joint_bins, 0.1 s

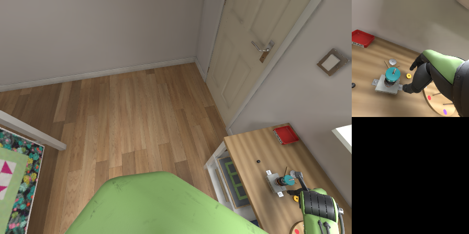R joints -16 36 114 -76 79, 394 -385 122, 13 7 -99, 51 -86 0, 32, tips 15 14 124, 15 80 126, 6 43 74, -10 41 66. Torso joints 870. Base. Camera 107 34 789, 44 26 -86, 51 -86 0

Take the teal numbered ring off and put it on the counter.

133 124 127 131 123 86 128 128 128 128 128 128 128 128 128 128 128 128 128 128 128 128
